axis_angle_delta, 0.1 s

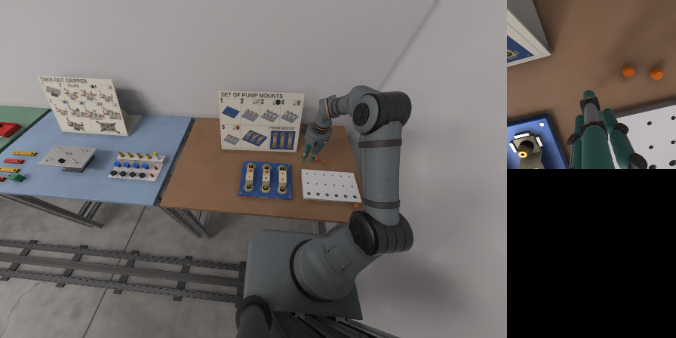R 558 -51 905, 0 1 -100, 50 -87 -1, 27. Base. Head 5 56. Camera 10 175 1586, 56 5 -83, 9 -100 0

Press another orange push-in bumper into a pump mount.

position: 2.1 -4.5 -0.6; rotation: -0.46 -0.89 -0.08 0.5
base: 0.0 0.0 0.0
